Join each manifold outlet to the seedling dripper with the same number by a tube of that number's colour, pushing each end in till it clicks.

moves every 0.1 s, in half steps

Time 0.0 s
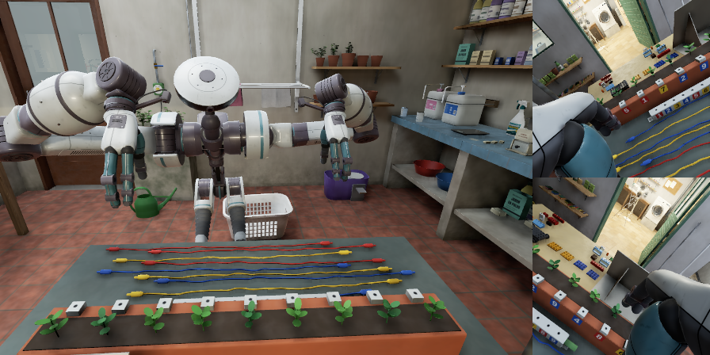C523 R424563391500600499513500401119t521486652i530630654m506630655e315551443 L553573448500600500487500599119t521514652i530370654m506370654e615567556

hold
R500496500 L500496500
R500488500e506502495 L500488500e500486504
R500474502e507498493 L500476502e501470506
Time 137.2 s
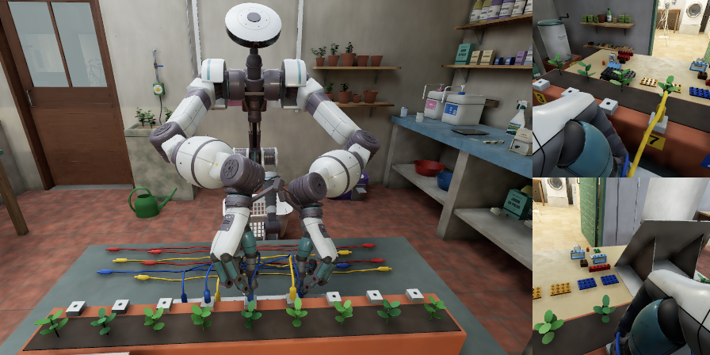C523 R492609360533592479440503420000t522546654i524568655m509555590e416564482 L525628380460587472432492573000t521450654i525430656m509446588e596577508

R498530498
R500514500
R500504500 Lm500500501
R500498500e500490498
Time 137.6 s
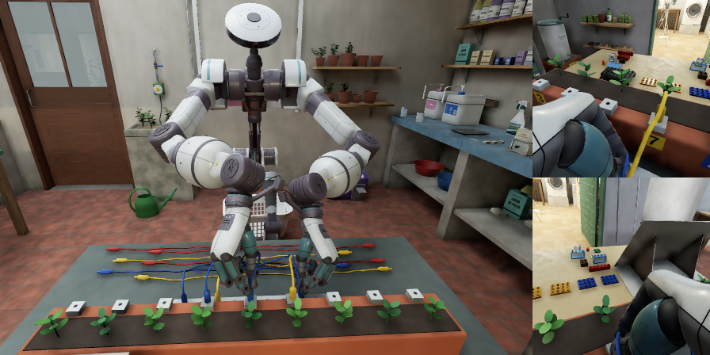C523 R492609361532593480440503420000t522546654i524569656m509555590e416564482 L525628379460587472432492573000t521450654i525431656m509446588e597577508

R500496500
R500496500 Lm500500499
hold
hold
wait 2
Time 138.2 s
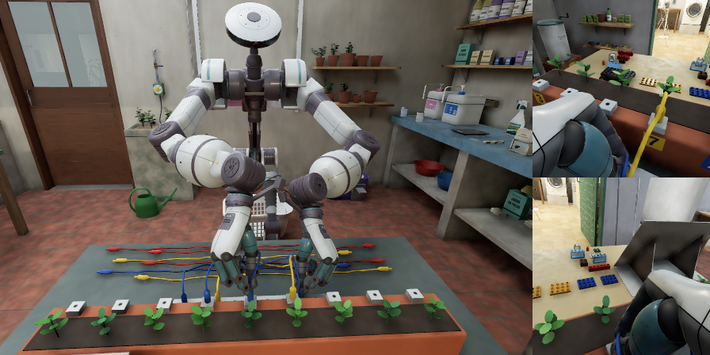C523 R492609361532593480440504420000t521547654i524569656m509555590e416563482 L525628379460587472432492573000t521450654i525431656m509446588e597577508

R500496500
R498496500
R498496500
Rt501508498i501493498
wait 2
Rt501507498i501494498 Lt501495498i501508498
Rt501502499i500499499m500500501 Lt501500499i500503499m500500502
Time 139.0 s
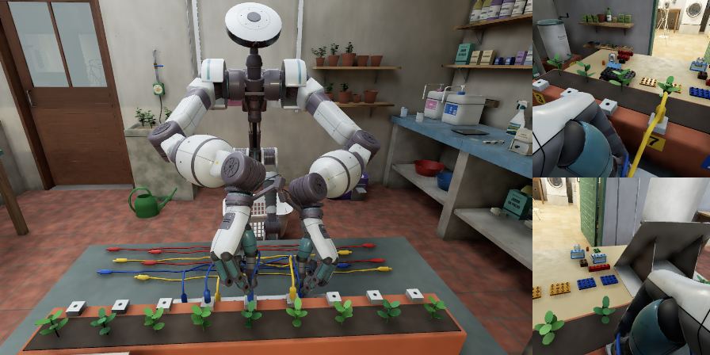C523 R492608360532593480440504420000t521547654i524568656m509555590e416563482 L525628379460587472432492573000t521450654i525431656m509446588e597577508

Rt501497499i500505499m500500502 Lt501506499i499497499m500500504
Rt501495499i499506499m500500503 Lt501507500i499494500m500500505
Ri499507500 Lt501507500i499494500
Rt501496500i499504501
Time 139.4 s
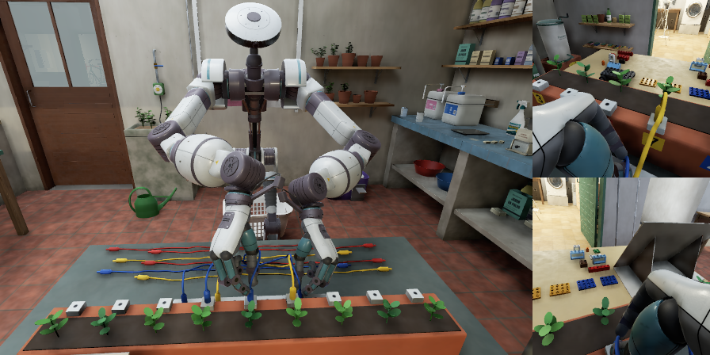C523 R492608360532593480440503420001t521543653i524573654m509555593e416563482 L525628379460587472432492573001t521457653i524426655m509446593e596577508

Li500499500
hold
hold
Lt500499500
R498494502 L502494502
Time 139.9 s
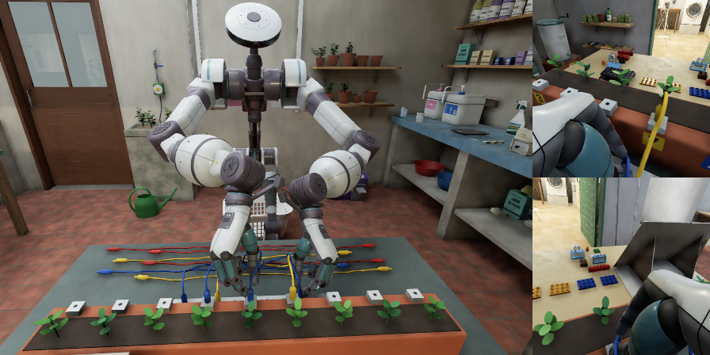C523 R492608361532593480440504420004t522540653i524575655m509555593e416563482 L525628379460587472432492573003t521459653i524425655m509446593e597577508

R494484505t500501500 L507484505
R483468510 L519470512
R470456519 L534456521
R454448526501498506500 L547446530502502496500e552470519
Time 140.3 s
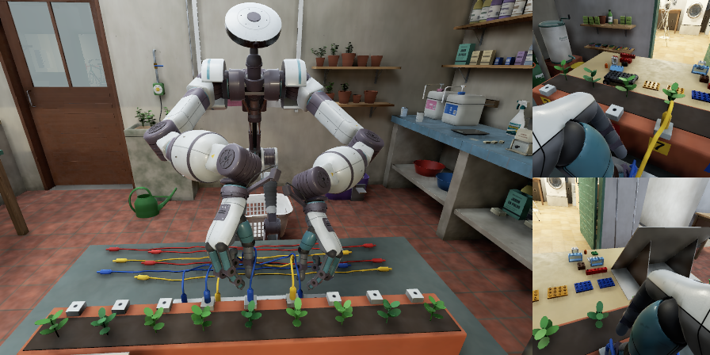C523 R490604362532593480440503420004t522541653i524575655m509555593e411562483 L528624381460587472432492573002t521458653i524425655m509446593e601575510

R441446533503494516500 L555440535505506486500e554456515
R433452538508492527500 L557442535508510473500
R431464540511490533500e452458500 L555448533511512467500
R431478540511488535500e454462502 L553458531511514465500
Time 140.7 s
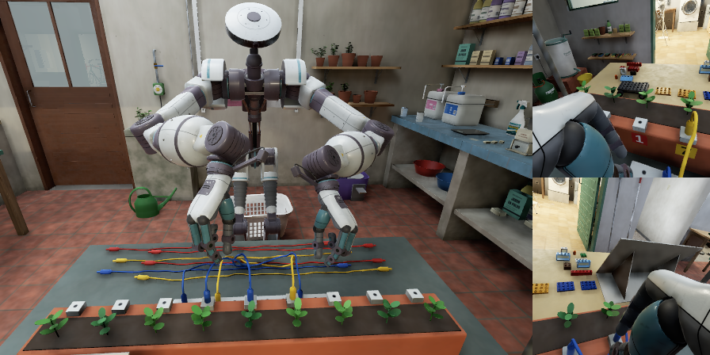C523 R475593370517597485444497417003t522541653i524575655m509555593e400555484 L541612389473594478436500576002t521458653i524425655m509446593e611566512

R427490541511488537500e454468506 L553464529511514463500
R428498543511488537500e457474510 L553470529511512463500
R428506545512488539500e457480512 L551476530513512463500
R428512545509490537500e457484512 L551482528513512463500
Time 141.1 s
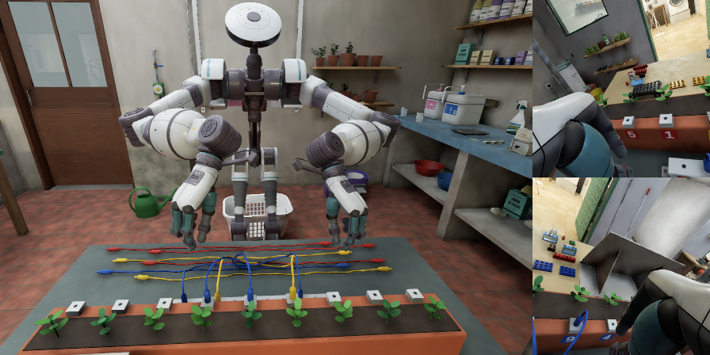C523 R459592379492599491453489412003t522541653i524575655m509555593e390550486 L553605396496599486444510582002t521458653i524425655m509446593e616558513

R428522545509490537500e457488514 L551488528511514463500
R430528544511490537500e459490516 L549494528511514463500
R432532542511490537500e463492517 L547498528511512463500
R432536542511490537500 L547508526511512463500
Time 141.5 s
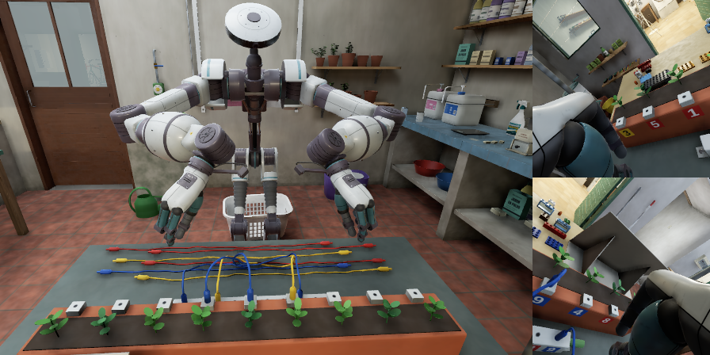C523 R444597389467594496463483409003t522541653i524575655m509555593e381548489 L564604402522597492456517588002t521458653i524425655m509446593e620552514

R436542542509488537500 L545512526511512463500
R439550540509488537500 L543520526511512463500
R441554537509490537500 L540524524511512463500
R447556533511490537500e485504509 L538530523511512463500e506492503
